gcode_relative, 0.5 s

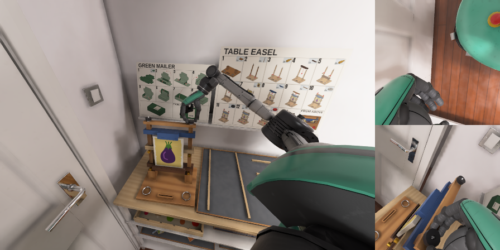R 486 -370 1158, -18 6 -98, 58 81 -6, 22, tips 14 28 124, 24 66 125, 6 63 124, -10 40 61, -21 40 55. L 4 360 482, -68 16 -72, -73 -9 67, 25, tips 15 -27 124, 21 -67 126, 4 -66 125, -12 -68 122, -27 -70 109. Base. Head -36 31. Camera 84 -53 1451, 68 -50 -53, -59 -81 1

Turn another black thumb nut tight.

T1 G91 G1 X-1.0 Y0.4 Z0.0 A-9.6 B2.7 C-53.2 S6.2
T1 M100 (thumb) 1.3 5.5 -2.1
T1 M100 (index) 0.2 -3.7 -1.3
T1 M100 (middle) 0.2 -3.6 -1.4
T1 M100 (ring) 0.1 0.9 -2.6
T1 M100 (little) -0.1 1.2 -3.3
T2 G91 G1 X0.0 Y0.0 Z0.0 A0.0 B0.0 C0.0 S25.2
